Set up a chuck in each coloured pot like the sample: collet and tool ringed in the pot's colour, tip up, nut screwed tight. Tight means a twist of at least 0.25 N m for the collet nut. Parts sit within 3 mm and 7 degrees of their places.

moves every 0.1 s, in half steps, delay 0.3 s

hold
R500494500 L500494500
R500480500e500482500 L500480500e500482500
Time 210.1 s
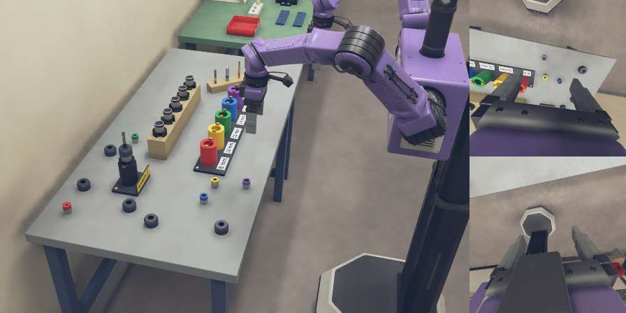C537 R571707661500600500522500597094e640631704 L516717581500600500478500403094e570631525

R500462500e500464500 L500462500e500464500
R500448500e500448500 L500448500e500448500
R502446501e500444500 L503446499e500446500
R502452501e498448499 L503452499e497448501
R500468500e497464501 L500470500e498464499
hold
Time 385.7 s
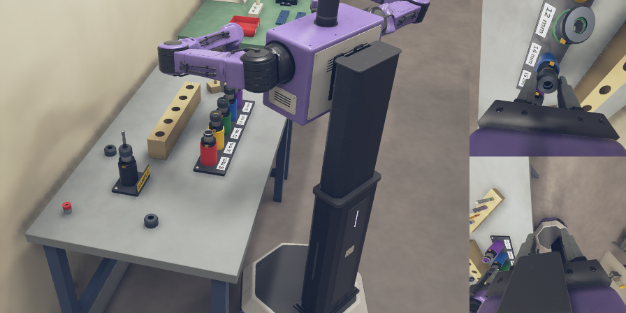C537 R585717749500600500600500500054e659678712 L496750686500600500400500508041e455682614

L500500500498644499500e504534493
L500500500500644500500
L500500500501644498500e505534491
L498500499500644500500e506530494
L498500499500644500500
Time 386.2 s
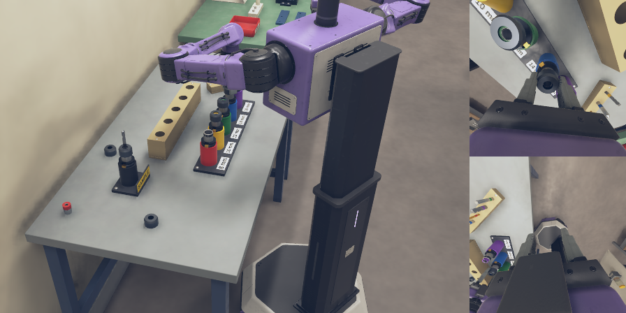C537 R585718749500600500600500500054e659678712 L496750686500600500458500591041e456688614

L500500500500646500500e508528496
L500500500500646500500
L500500500500646500500e509530497
L499500502500644500500e509528497
L499500502500644500500e512530495
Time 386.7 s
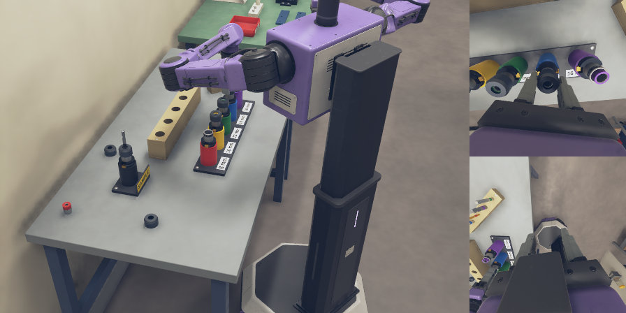C537 R585718749500600500600500500054e659678712 L496750686500600500560500580041e457694612

L499500502500644500500e511526497
L500500500500644500500e511526497
L500500500500644500500
L500500500500644500500e511526497
L500500500500616500500
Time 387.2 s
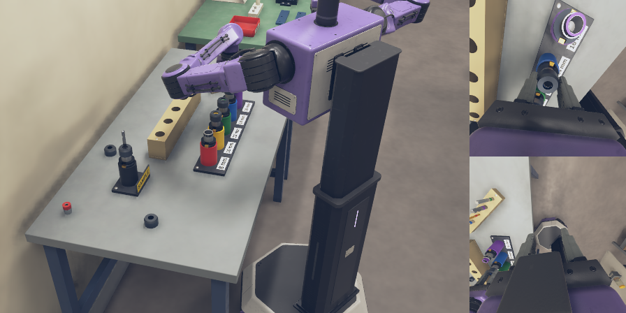C537 R585717749500600500600500500054e659678712 L496750686500600500599500486041e459700611

L500500500500570500500
hold
hold
hold
L502500501500500500514
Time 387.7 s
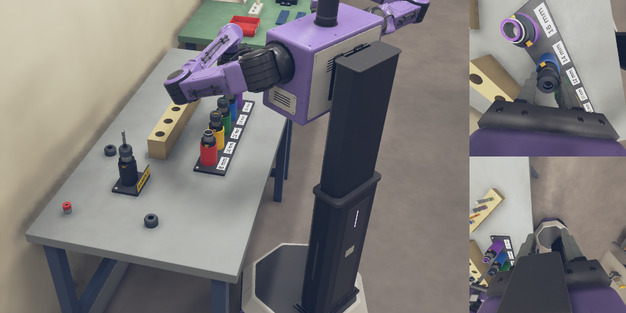C537 R585717749500600500600500500054e659678712 L496750686500600500557500418041e461704611

L502500501500500500513
hold
L500500500
hold
L500484500
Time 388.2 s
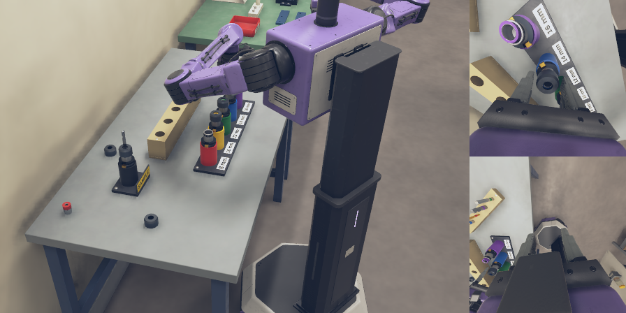C537 R585718749500600500600500500054e659678712 L496750686500600500556500417054e461704611

L500460500
L473448485500482500500e477470487
L431454464500456500500e460468452
L392474442500426500500e449472420
L374490432500404500500e448472402
L375502430500394500500e457474403
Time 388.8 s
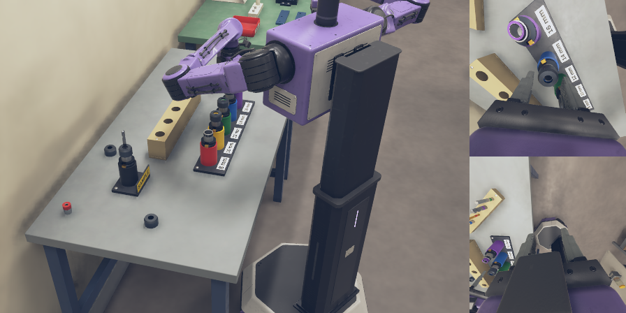C537 R585718749500600500600500500054e659678712 L495744685500600500560500420054e459701611

L380508434500388500504e466478406
L389510441500388500500e475478417
L394512442500388500500e482480423
L398514445500388500500e487480433
L399518446498388499500e490482436
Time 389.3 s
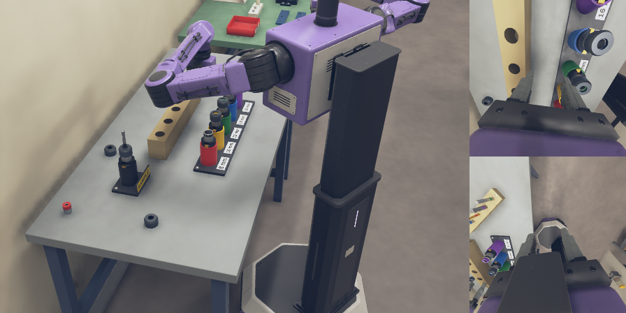C537 R585718749500600500600500500054e659678712 L469743672500600500598500479058e450696592

L401520447500388500500e494484444
L403520447499388502504e497486449
L405520448499388502500e498486451
L405522448499388502500e500488460
L405524448500388500500e500490465
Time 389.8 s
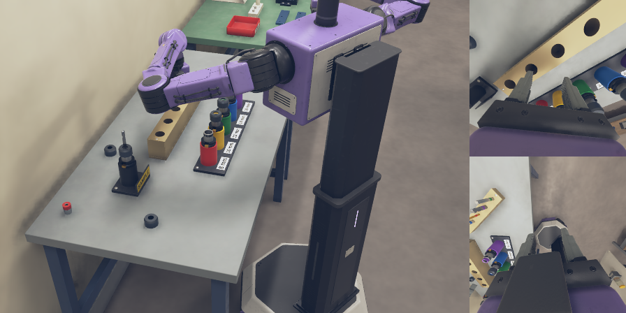C537 R585717749500600500600500500054e659678712 L447746660500600500581500559059e447692577

L403526447500388500500e501492469
L403528447500390500500e501494475
L399530446499390502505e502496480
L398534444499388502500e502498486
L392540442499388502497e502502494
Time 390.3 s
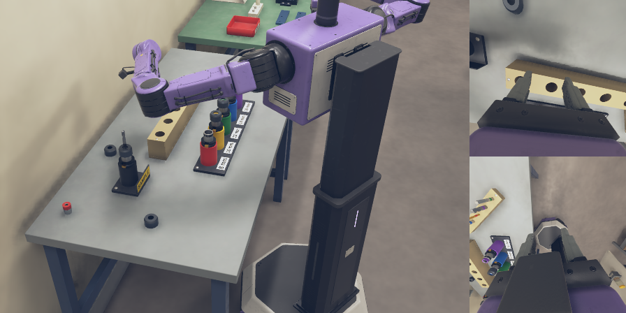C537 R585718749500600500600500500054e659678712 L427752649500600500510500599062e447689568

L390548441500390500500e500506506
L390558441500396500500e501514517
L407564448499412502500e504522522
L434562463499434502500e502520526
L464548481501460503500e503516518
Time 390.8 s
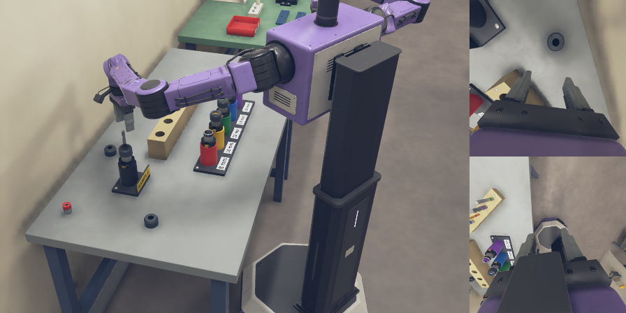C537 R585718749500600500600500500054e659678712 L404760637501600500434501575064e447689566

L485526493501480503500
L496510499
hold
hold
L500504500500500500496
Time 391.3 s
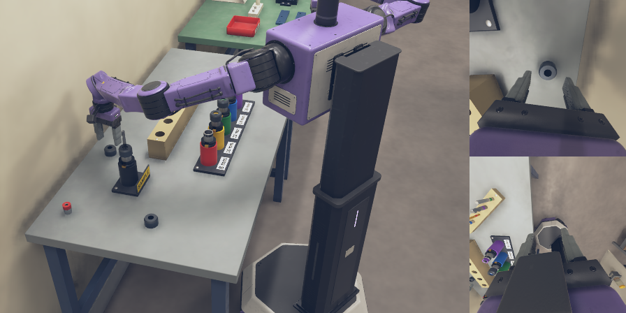C537 R585718749500600500600500500054e659678712 L393770631500600500410500543064e447693571

L499524496
L499546491500500500497
L499558489
L499552496
L499536497
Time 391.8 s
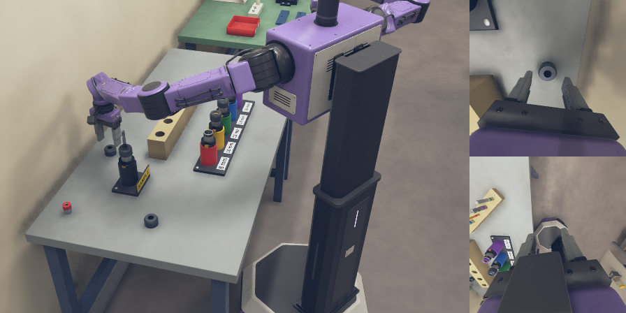C537 R585718749500600500600500500054e659678712 L393772630500600500410500543057e447693571

L500520500
hold
L500502500500500500503
hold
L500500500500500500460
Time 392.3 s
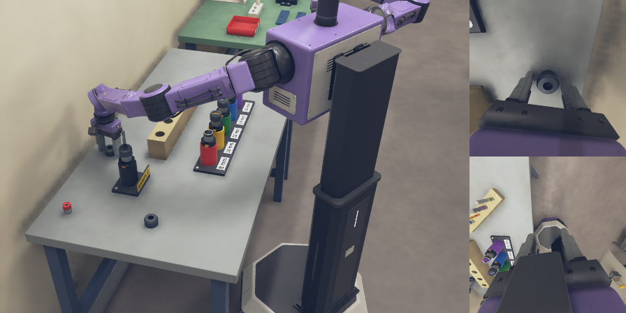C537 R585718749500600500600500500054e659678712 L393781629500600500410500543057e448697574

L500500500500500500460
L500498500500500500460
L500500500500500500490
L500500500500500500490
L500500500500500500490
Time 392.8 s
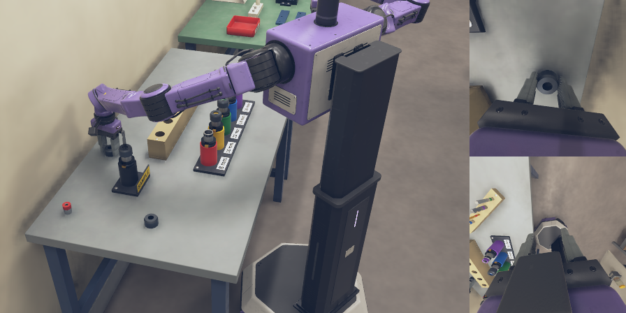C537 R585718749500600500600500500054e659678712 L393781629500600500410500543041e448697574

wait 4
L500472500500492500500
L503444503500484500500e494482477
L521422515500472500500e494472467
L543420530500462500500e494474471
L564428545500456500500
L575438556500454500500
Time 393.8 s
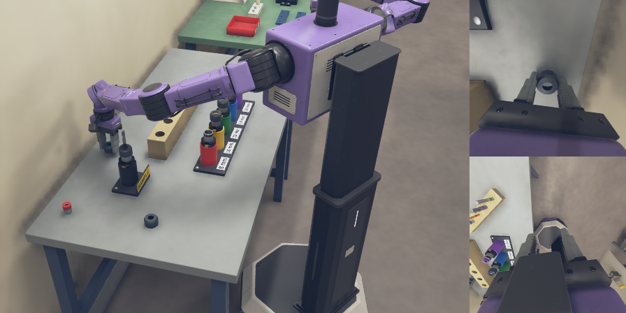C537 R585718749500600500600500500054e659678712 L393776630500600500408500538041e448695572

L584450561499454497500
L587456564501454498500
L589460565501452498500e495492515
L591462566500452500500e496494520
L593464566498452499500e497500529
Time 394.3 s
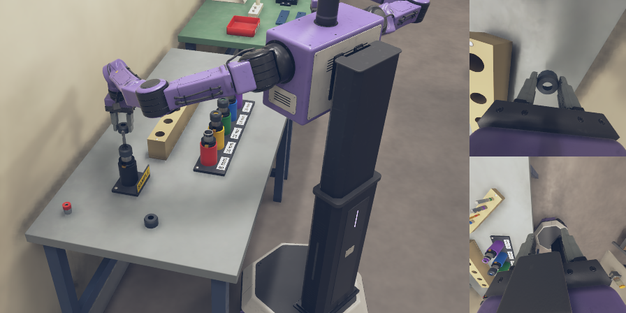C537 R585718749500600500600500500054e659677712 L407762640499600500400499507041e447690568

L593466566500454500500
L591468566501454498500
L591470566501454498500
L590470568501452498500e498492554
L591472566500452500500e500492554
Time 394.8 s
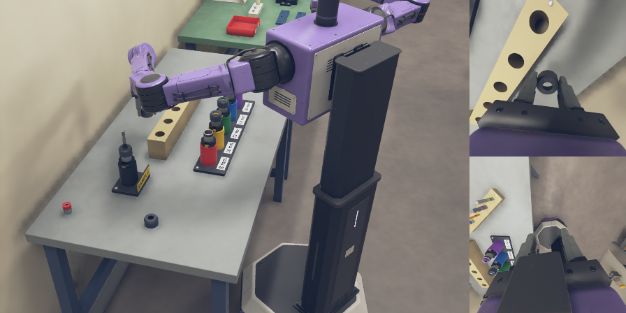C537 R585717749500600500600500500054e659678712 L426754654499600500404499472041e446688572

L593474566500452500500e503494559
L591474566500454500500e505490566
L592474568501454498500e508488569
L590474568500454500500e511486572
L590476568502452501500e515486574
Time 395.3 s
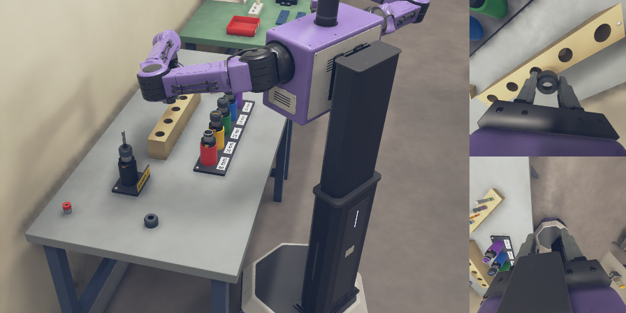C537 R585718749500600500600500500054e659678712 L445749668500600500419500441041e446686583

L593478566500452500500e519484575
L593478566500452500500e524482579
L593478566500454500500e528480578
L592478568502454501500e534480580
L590480568502454501500e540476581
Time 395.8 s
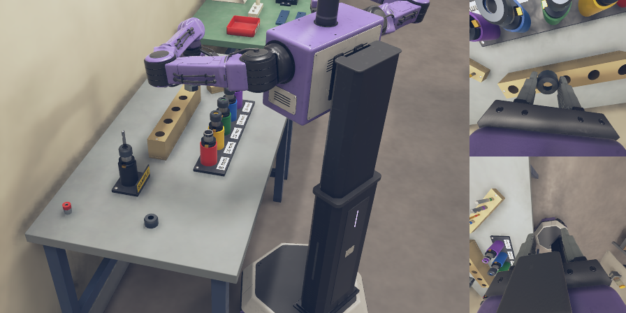C537 R585718749500600500600500500054e659678712 L465744682500600500445500417041e448683599

L592482568503452499500e545480579
L593484566503452499500e550480576
L593486566503454499500e556482576
L589488565500456500500e563486574
L575494555500462500500
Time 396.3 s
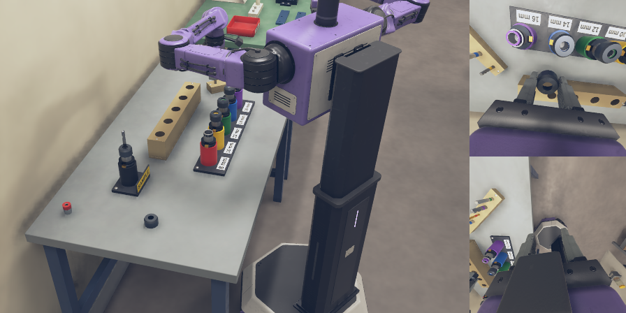C537 R585718749500600500600500500054e659678712 L484740697500600499476499403041e456678616

L556500542500470500500
L533504523502482501500
L515500511
hold
L500498500
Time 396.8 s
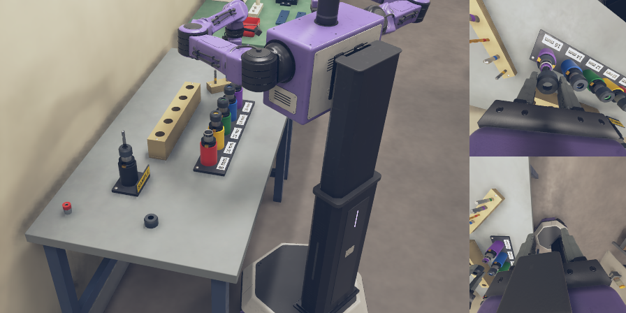C537 R585718749500600500600500500054e659677712 L501739709500600499505499400041e468676631

hold
hold
L501520498
L501538498
L501550496e504532501
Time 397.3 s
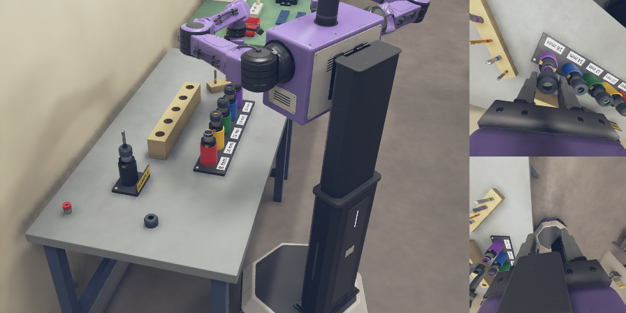C537 R585718749500600500600500500054e659677712 L502739710500600500507500400041e470675632

L500546500
L500540500
L498532499
L501520498
hold
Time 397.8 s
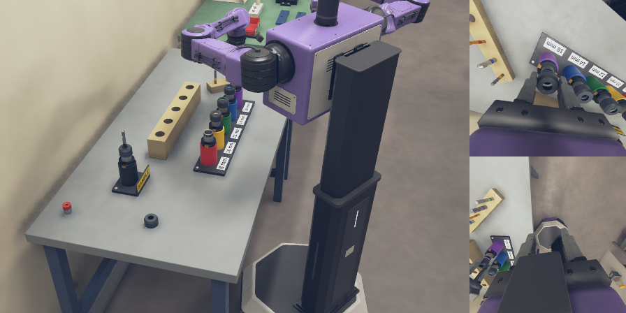C537 R585718749500600500600500500054e659678712 L502746709500600500507500400041e471679633

hold
L500504500
hold
L500504500500508500500
L500504500500546500500e501516498
L501504498500594500500
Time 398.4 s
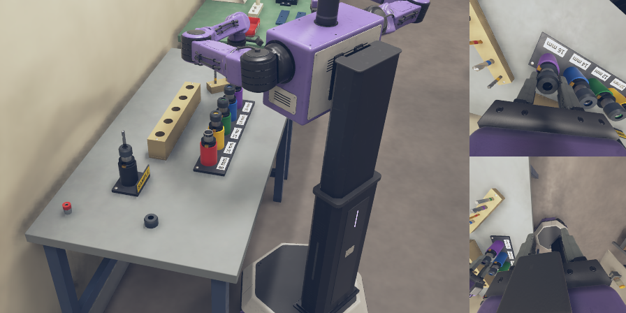C537 R585717749500600500600500500054e659678712 L502749709500600500507500400041e471681633

L499504497500630500500e501528498
L499504497498644499500e502530494
L499504497498646499500
L499504497500646500500e502530494
L498504499500646500500
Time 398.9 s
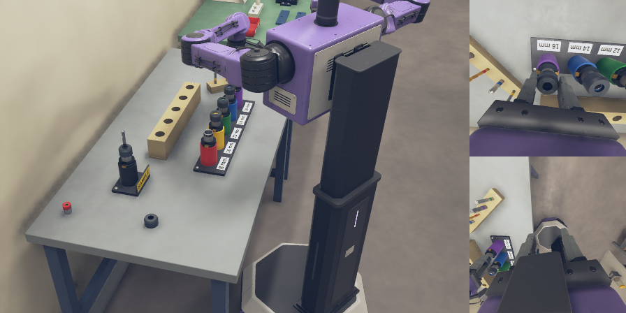C537 R585718749500600500600500500054e659678712 L502749709500600500456500410041e471683632

L498504499500646500500e505528497
L498504499500646500500e505524497
L498504499499648502500e508526500
L499504502499648502500e509526499
L499504502500648500500
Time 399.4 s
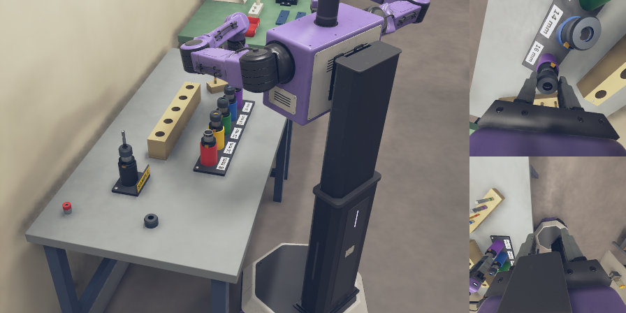C537 R585717749500600500600500500054e659678712 L502750709500600500400500495041e471689631

L499504502500646500500e509524499
L499504502500646500500
L499504502500646500500e511524499
L501504503500648500500e511522499
L502504501500648500500
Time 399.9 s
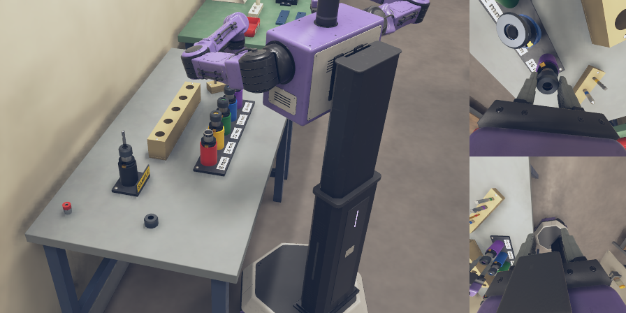C537 R585717749500600500600500500054e659678712 L501750709500600500449500586041e472693630

L502504501500646500500e511520499
L502504501500646500500
L502504501500646500500e513522500
L502504501500648500500
L502504501500648500500e512520502
